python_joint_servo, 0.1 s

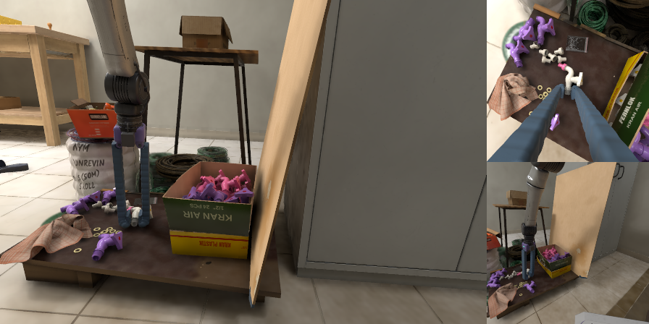R joints 37 99 54 10 22 -18, 716 -485 130, 12 -1 -99, -47 -88 -5, 24. Torso joints 10. Camera -67 -225 560, 71 -65 -29, -67 -74 4
arm.servo_j([0.647, 1.720, 0.938, 0.176, 0.384, -0.316])
arm.gripper.move(0.024)
torso.move(0.010)

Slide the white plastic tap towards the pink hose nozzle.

arm.servo_j([0.644, 1.716, 0.950, 0.175, 0.376, -0.304])
arm.gripper.move(0.018)
